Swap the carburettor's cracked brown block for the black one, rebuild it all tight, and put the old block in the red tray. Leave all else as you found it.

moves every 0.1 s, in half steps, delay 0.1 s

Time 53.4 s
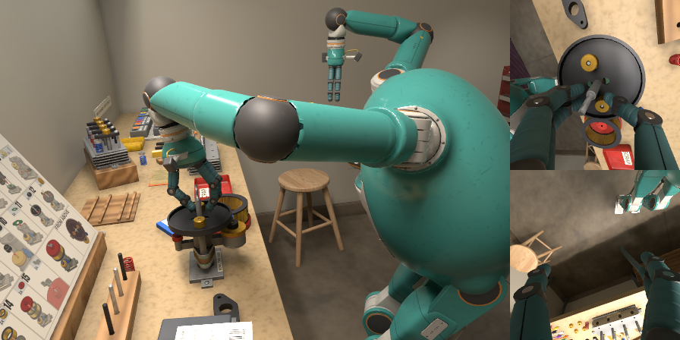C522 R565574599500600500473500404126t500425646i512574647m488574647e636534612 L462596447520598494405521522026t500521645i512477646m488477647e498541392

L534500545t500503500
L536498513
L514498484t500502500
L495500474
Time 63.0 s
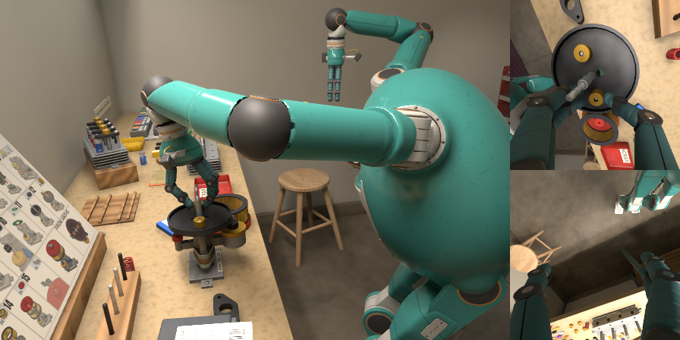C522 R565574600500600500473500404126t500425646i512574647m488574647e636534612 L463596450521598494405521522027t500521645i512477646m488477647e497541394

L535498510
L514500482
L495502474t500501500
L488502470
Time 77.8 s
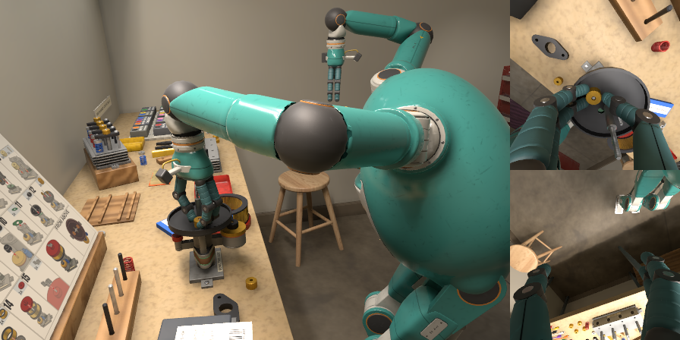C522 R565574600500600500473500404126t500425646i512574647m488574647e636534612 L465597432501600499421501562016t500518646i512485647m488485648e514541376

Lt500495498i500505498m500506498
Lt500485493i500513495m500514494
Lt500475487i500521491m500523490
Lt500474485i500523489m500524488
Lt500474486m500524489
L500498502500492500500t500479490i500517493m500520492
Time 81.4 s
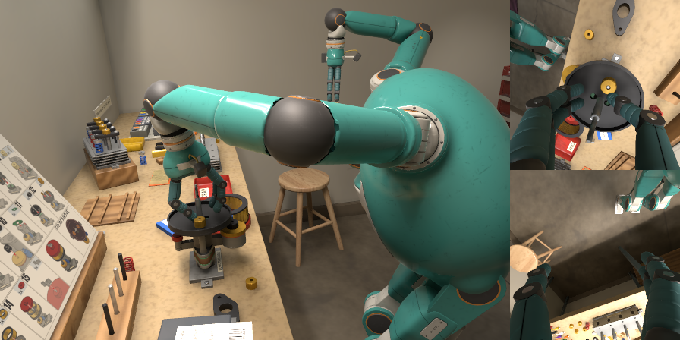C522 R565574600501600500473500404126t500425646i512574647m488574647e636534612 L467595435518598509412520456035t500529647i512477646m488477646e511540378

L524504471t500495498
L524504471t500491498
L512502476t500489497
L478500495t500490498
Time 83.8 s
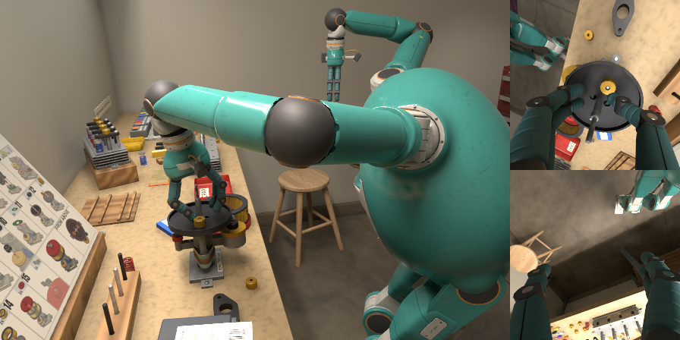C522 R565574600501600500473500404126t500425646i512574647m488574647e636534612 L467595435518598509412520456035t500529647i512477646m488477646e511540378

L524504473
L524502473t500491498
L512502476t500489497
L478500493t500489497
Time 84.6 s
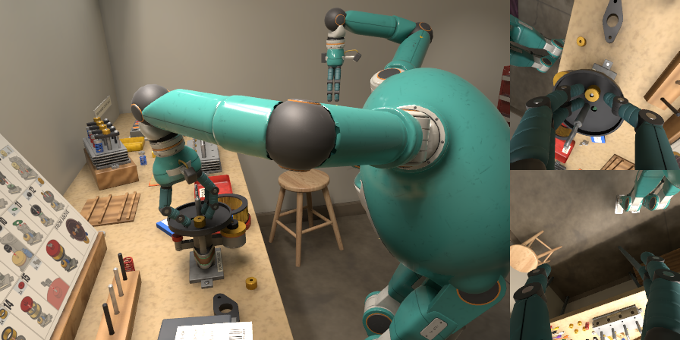C522 R565574600500600500473500404126t500425646i512574647m488574647e636534612 L463596431519598508413521455028t500522645i512477646m488477646e510540378

hold
L501500504
L508502531
L517500551
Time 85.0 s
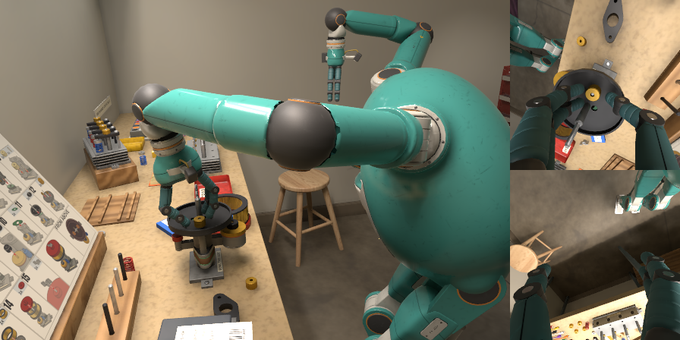C522 R565574600500600500473500404126t500425646i512574647m488574647e636534612 L464596433519598508413520455030t500524645i512477646m488477646e510540379

L522498529
L519500493
L512500474
L509502471
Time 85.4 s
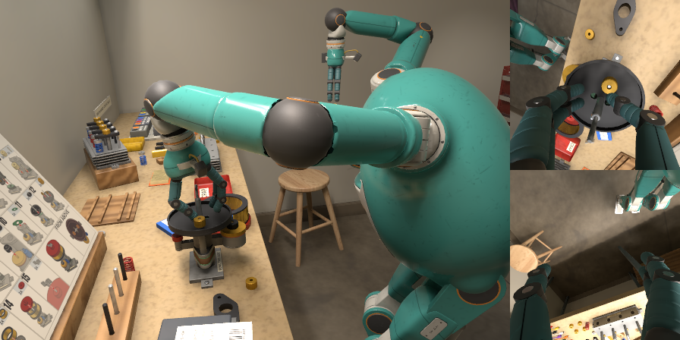C522 R565574600500600500473500404126t500425646i512574647m488574647e636534612 L467595436518598509412520456033t500527646i512477646m488477646e510540378

L515504469t500496499
L522504474t500493499
L522502474t500491498
L512502476t500489498
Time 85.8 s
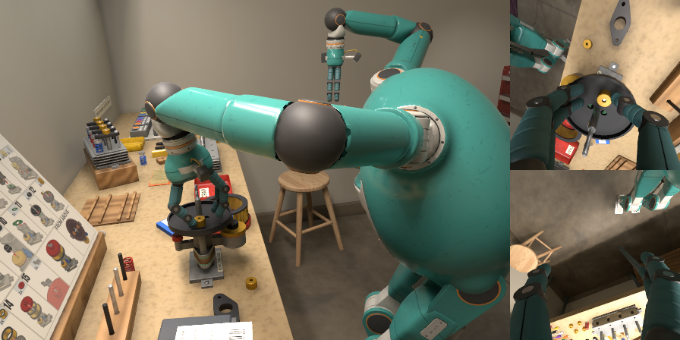C522 R565574599500600500474500404126t500425646i512574647m488574647e636534612 L470595430518598508413520455035t500529646i512477646m488477646e515540375

L480500495t500490498
L453500516t500496499e465496532
L470502543t500501500
L504500557t500503501
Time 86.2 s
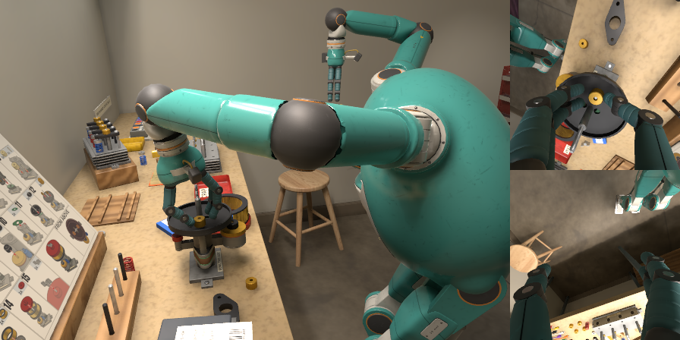C522 R565574600500600500473500404126t500425646i512574647m488574647e636534612 L464596433519598508413521455027t500521644i512477646m488477646e510540379

L522498529
L521500493
L512500474
L509502469
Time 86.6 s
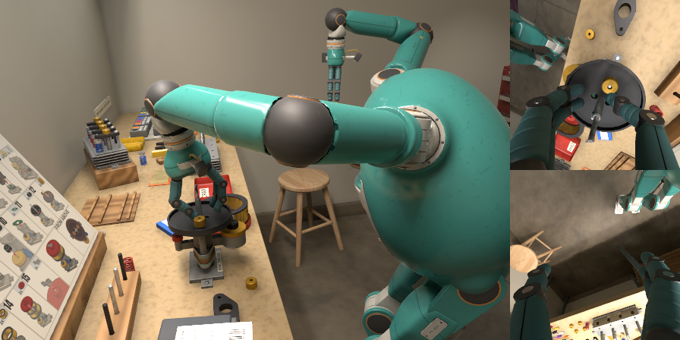C522 R565574600500600500473500404126t500425646i512574647m488574647e636534612 L467595437518598509412520456032t500526646i512477646m488477646e511539379

L514504467
L524504471
L524504471t500491498
L512502476t500489498
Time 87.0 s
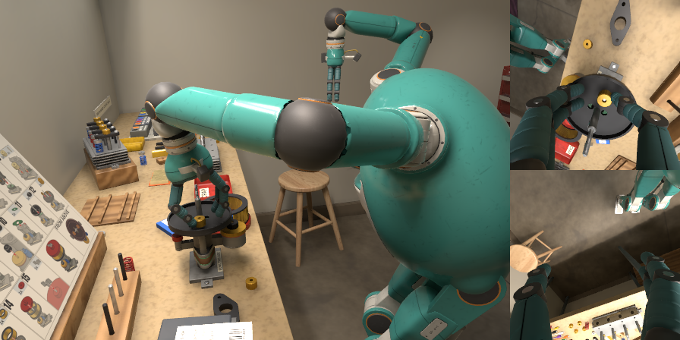C522 R565574599500600500474500404126t500425646i512574647m488574647e636534612 L470596430518598508413520455035t500529646i512477646m488477646e515540375

L478500495t500490498
L453500516t500498499
L470502543t500502500
L504500555
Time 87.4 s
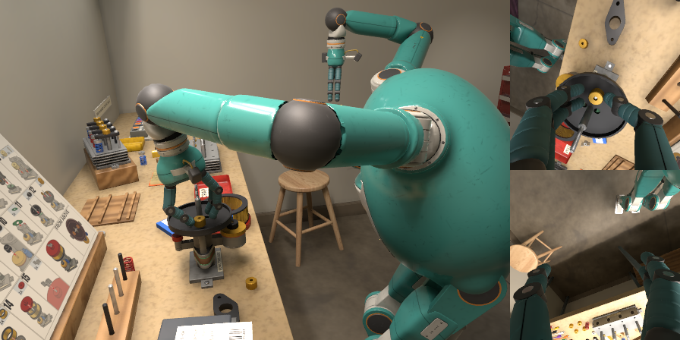C522 R565574600500600500473500404126t500425646i512574647m488574647e636534612 L464596433519598508413521455028t500522645i512477646m488477646e510540379

L522498529t500502501
L521500493
L512500474
L509502469
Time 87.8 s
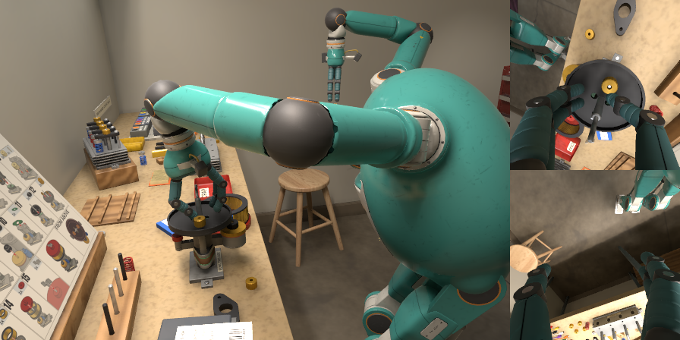C522 R565574600500600500473500404126t500425646i512574647m488574647e636534612 L467595437518598509412520456033t500527646i512477646m488477646e510540378

L517504469
L524504473t500494499
L522504474t500491498
L511502477t500489498
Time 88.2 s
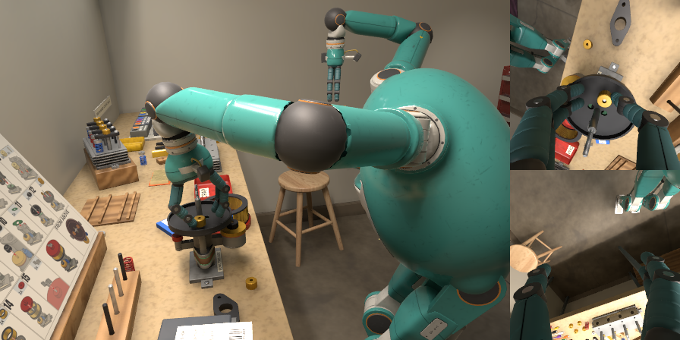C522 R565574599500600500474500404126t500425646i512574647m488574647e636534612 L470596430518598508413520455035t500529647i512477646m488477646e515540375

L478500495t500490498
L453500516t500497499e465494532
L472500542t500501500e463494534
L504498557t500503500
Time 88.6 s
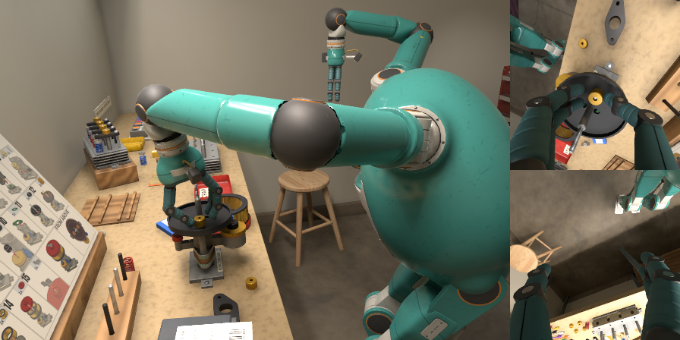C522 R565574600500600500473500404126t500425646i512574647m488574647e636534612 L464596433519598508413521455027t500521645i512477646m488477646e510540379

L522500529t500503501
L521500493
L510500475
L509502469
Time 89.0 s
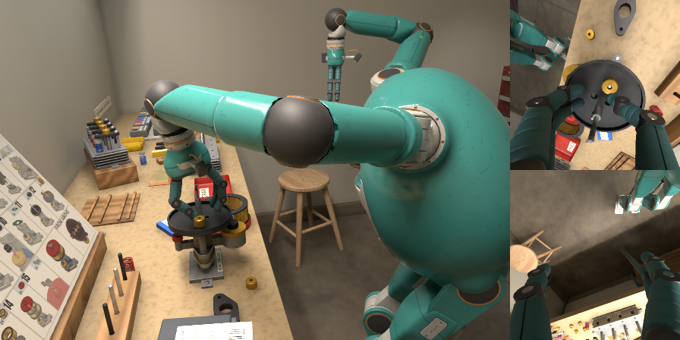C522 R565574600500600500473500404126t500425646i512574647m488574647e636534612 L467595437518598509412520456033t500527646i512477646m488477646e510540379

L515504469t500497499
L524504473t500494499
L524504473t500491498
L512502476t500489498
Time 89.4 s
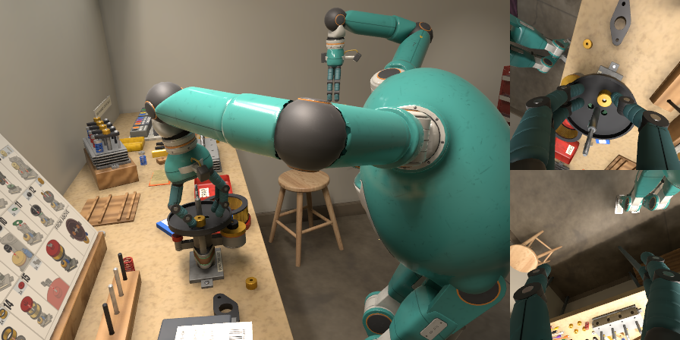C522 R565574599500600500474500404126t500425646i512574647m488574647e636534612 L470596430518598508413520455036t500530646i512477646m488477646e515540375

L480500493t500489498
L451500510t500496499
L460502514t500501500
Lt500503501
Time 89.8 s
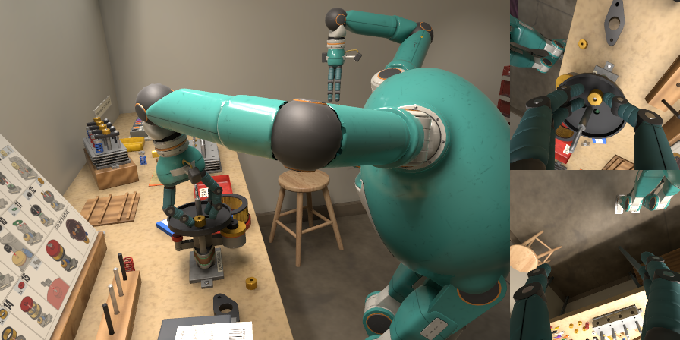C522 R565574600500600500473500404126t500425646i512574647m488574647e636534612 L463596431519598508413521455027t500521645i512477646m488477646e510540378

Lt500503501
hold
hold
hold
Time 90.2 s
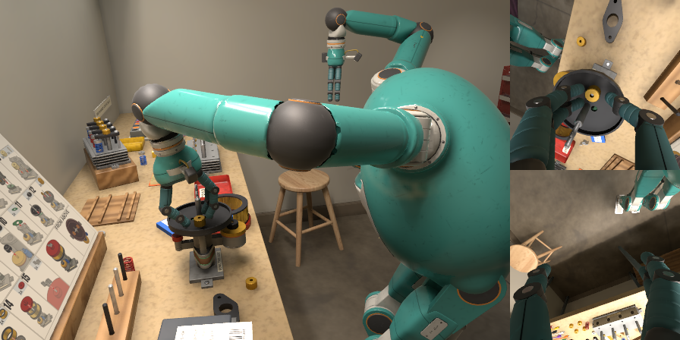C522 R565574600500600500473500404126t500425646i512574647m488574647e636534612 L463596431519598508413520455030t500523646i512477646m488477646e510540378

L509500529
L520498553
L521498532
L519500495
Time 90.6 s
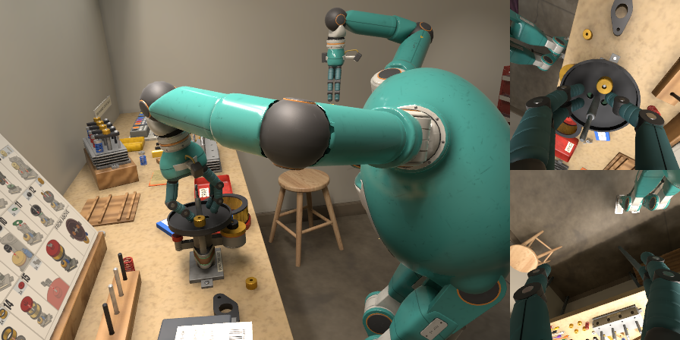C522 R565574600500600500473500404126t500425646i512574647m488574647e636534612 L466596438519598508413520455030t500524646i512477646m488477646e509540380

L512500474
L509502469
L515504469t500497499
L524504473t500494498
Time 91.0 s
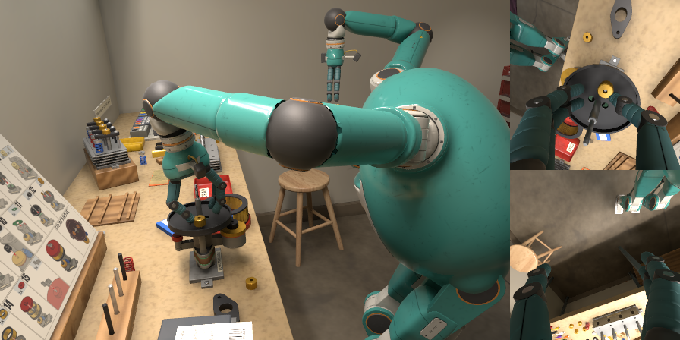C522 R565574600500600500473500404126t500425646i512574647m488574647e636534612 L467595433518598509413520456037t500531647i512477646m488477646e512540377

L522504474t500491498
L512502476t500489498
L480500493t500490498
L453500516t500496499e465496532
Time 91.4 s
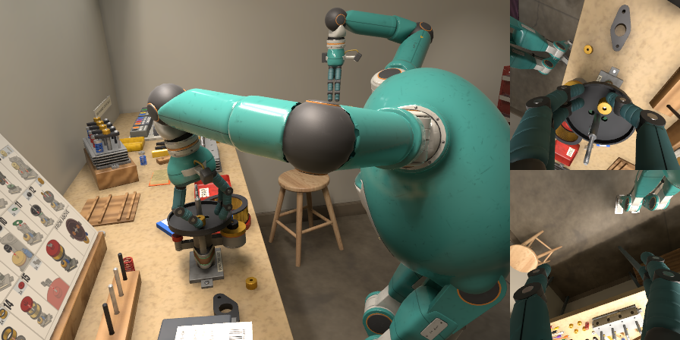C522 R565574600500600500474500404126t500425646i512574647m488574647e636534612 L468595429518598509413520455028t500522645i512477646m488477646e514540375

L470502543t500501500
L504500557t500503501
L522498529
L521498493
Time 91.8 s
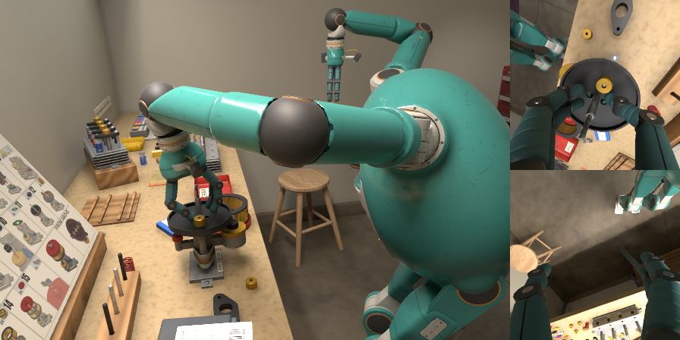C522 R565574600500600500473500404126t500425646i512574647m488574647e636534612 L466596438519598508413520455029t500523645i512477646m488477646e509540380

L510500475
L509504469
L515504469
L524504471t500494499
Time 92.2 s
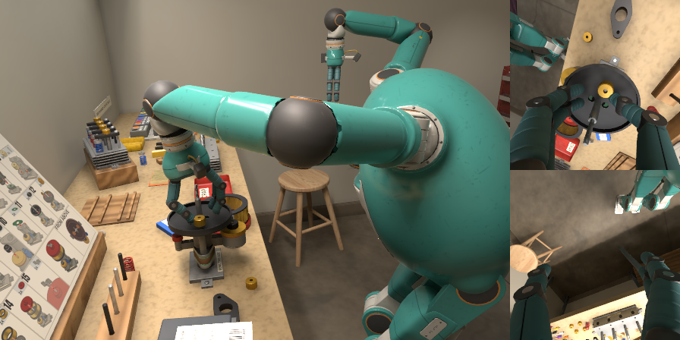C522 R565574600500600500473500404126t500425646i512574647m488574647e636534612 L467595434518598509413520456037t500531647i512477646m488477646e512540377

L524502471t500491498
L512502476t500489498
L478500495t500490498
L453500516t500498500
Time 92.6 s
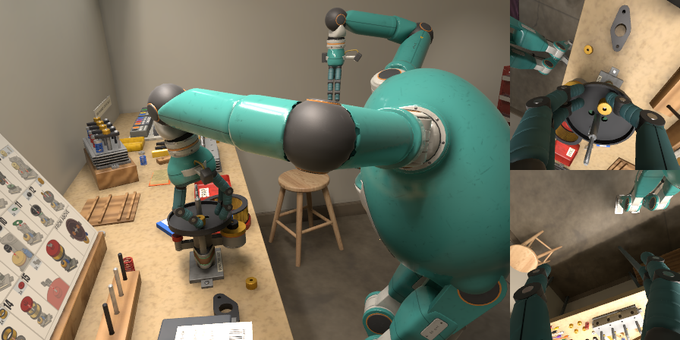C522 R565574600500600500473500404126t500425646i512574647m488574647e636534612 L468595429518598509413520455028t500522645i512477646m488477646e514540375

L470500543t500502500
L504500555t500503501
L522500529
L521500495
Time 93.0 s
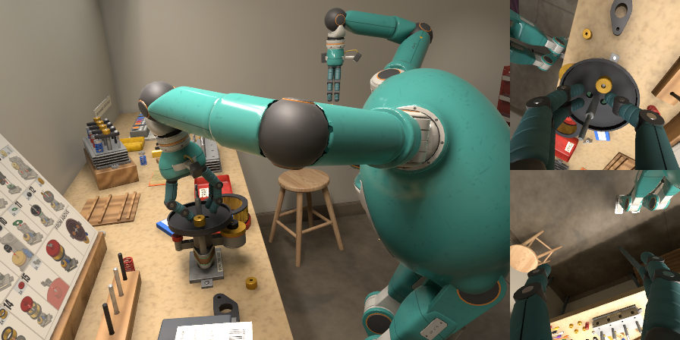C522 R565574600500600500473500404126t500425646i512574647m488574647e636534612 L466596438519598508413520455030t500524645i512477646m488477646e509540380

L510500475
L509502469
L517502469t500497499
L524504473t500494498
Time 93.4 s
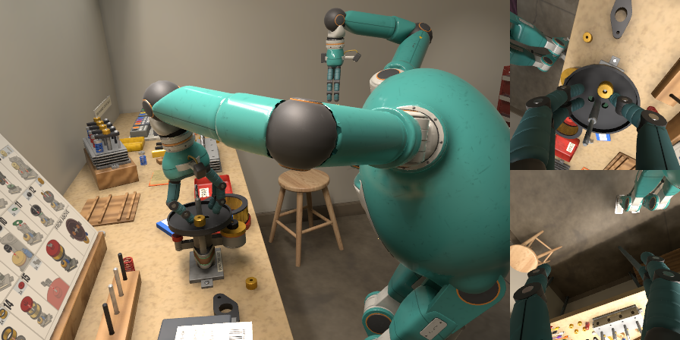C522 R565574600500600500473500404126t500425646i512574647m488574647e636534612 L467595433518598509413520456037t500531647i512477646m488477646e512540377

L522504474t500491498
L511502477t500489497
L480500495t500490498
L454500516t500497499e465494532
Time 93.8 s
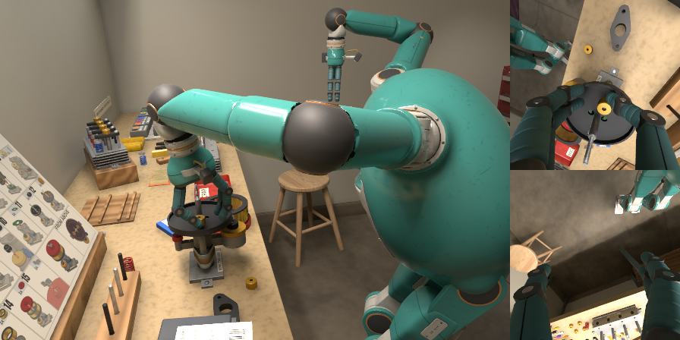C522 R565574600500600500474500404126t500425646i512574647m488574647e636534612 L468596429518598509413520455028t500522644i512477646m488477646e514540375

L470500543t500501501
L502498555t500503501
L522500529
L521500493
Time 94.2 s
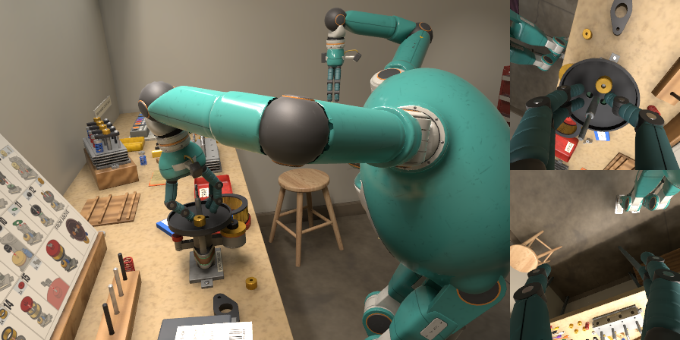C522 R565574600500600500473500404126t500425646i512574647m488574647e636534612 L466596438519598508413520455029t500523645i512477646m488477646e509539380

L512500474
L509502469
L515504469
L524504473t500494499
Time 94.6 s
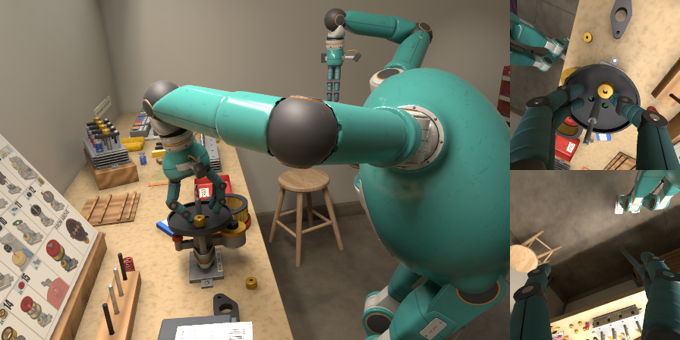C522 R565574600500600500473500404126t500425646i512574647m488574647e636534612 L467595433518598509413520456037t500531646i512477646m488477646e512539377

L522502474t500491499
L511502477t500489498
L480500493t500490498
L453500510t500496499
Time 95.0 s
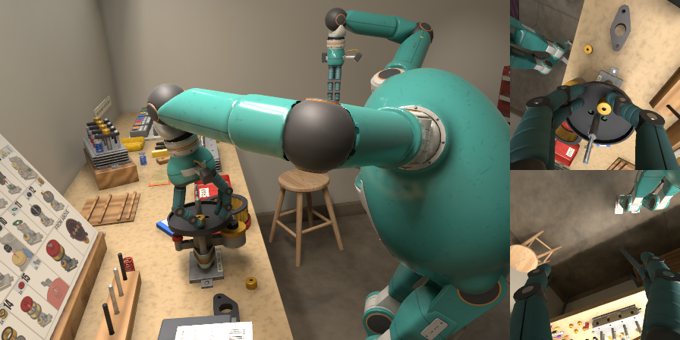C522 R565574600500600500473500404126t500425646i512574647m488574647e636534612 L468595429518598509413520455028t500522645i512477646m488477646e514540375

L462502514t500501500
L485500506t500503501
hold
hold
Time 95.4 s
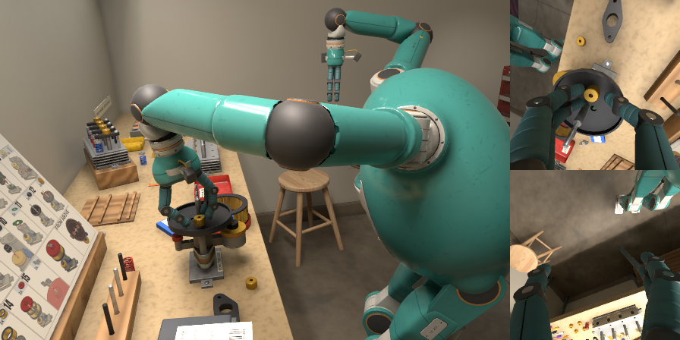C522 R565574600500600500473500404126t500425646i512574647m488574647e636534612 L463595431519598508413521455029t500523645i512477646m488477646e510540378

L503500512t500501500
L508502523
L517500518
L526500504
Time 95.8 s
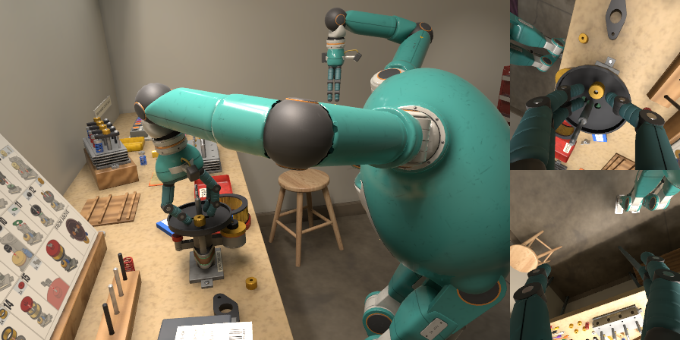C522 R565574600500600500473500404126t500425646i512574647m488574647e636534612 L465596434519598508413520455030t500524645i512477646m488477646e510540379

L528500489
L528502480
L524502473t500493499
L514502474t500490498
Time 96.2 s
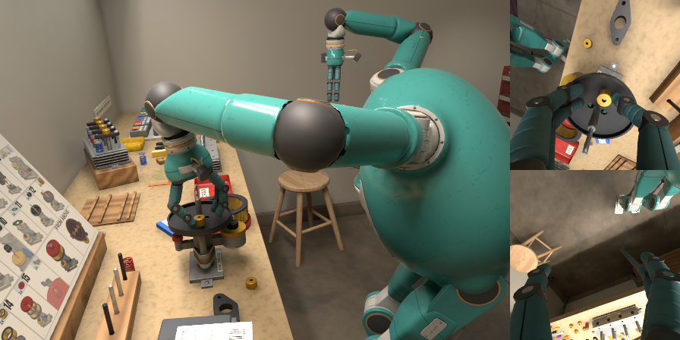C522 R565574600500600500473500404126t500425646i512574647m488574647e636534612 L469595430518598508413520455036t500530646i512477646m488477646e515540375

L482502492t500490498
L452502512499508502500t500496499
L465504517493542520500t500501500
L497504511490578540500e513492493
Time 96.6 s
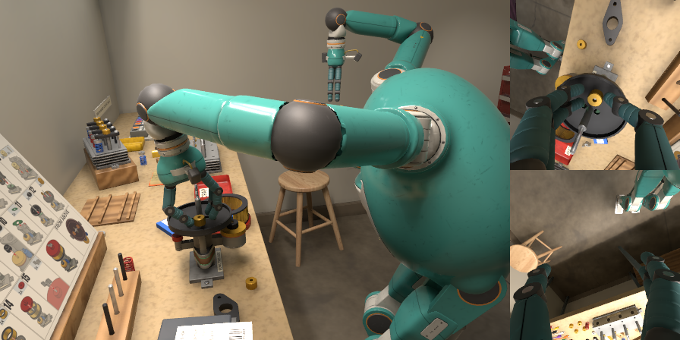C522 R565574600501600500473500404126t500425646i512574647m488574647e636534612 L463596431514599504407514467028t500522645i512477646m488477646e511540378

L510500506494596533500t500502501e521488486
L507498502499600513500
L500502502500600500500
L498502500500594500500
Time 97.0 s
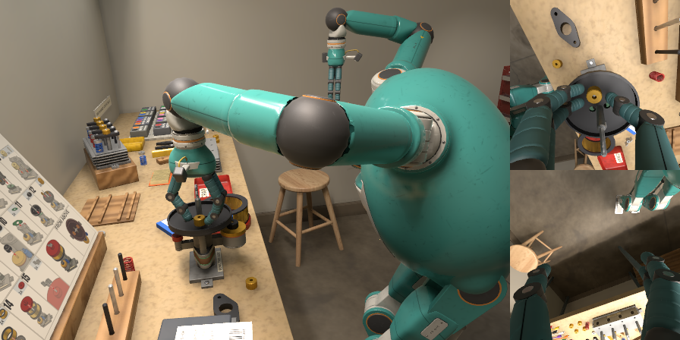C522 R565574600500600500473500404126t500425646i512574647m488574647e636534612 L465596432500600499408501539030t500524646i512477646m488477646e514539376

L498500500500558500500
L500498500500520500500
hold
L500500500500500500500
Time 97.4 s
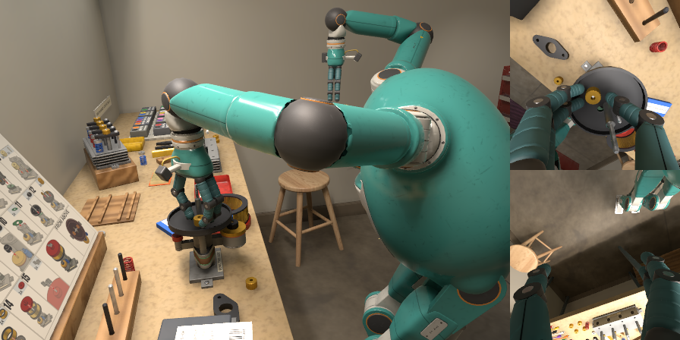C522 R565574600500600500473500404126t500425646i512574647m488574647e636534612 L464596432500600499421501562030t500524646i512477646m488477646e514540376

Lt500495500i500504500m500504500
Lt500494500m500505500
Li500504500
Lt500494500i500504500m500505500
Lt500494500i500504500m500505500
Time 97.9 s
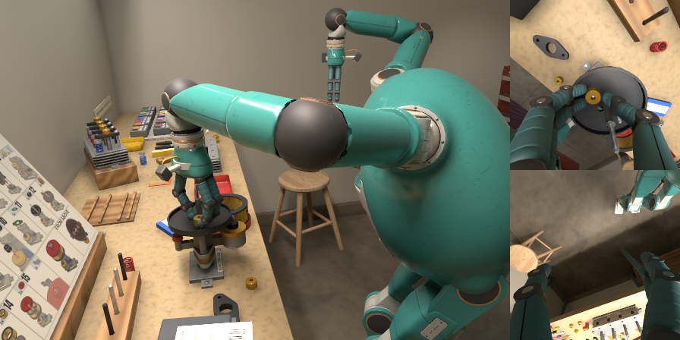C522 R565574600500600500473500404126t500425646i512574647m488574647e636534612 L464596432500600499421501562018t500517646i512482646m488482647e514540376

Lt500494500i500504500m500505500
Lt500500499i500505500m500500499
Lt500496498i500502499m500503499
Lt500490496i500506498m500507498
Lt500485494i500508497m500511497
L500500500500498500500t500488495i500507497m500508497
L500500500500488500500m500508497
L500498500500474500500m500509497
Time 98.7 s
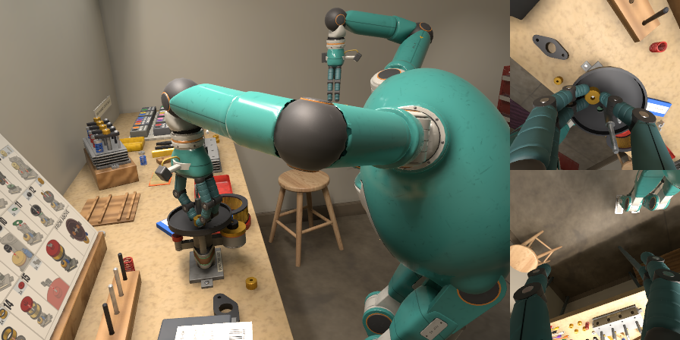C522 R565574600500600500473500404126t500425646i512574647m488574647e636534612 L464596432500600499420501560013t500514645i512484646m488484647e514540376

L501496498500446500500i500507498
L500496498500422500500t500489496
L500498498500410500500t500488495i500508497m500510496
L500496500500414500500t500486495i500510497m500512496
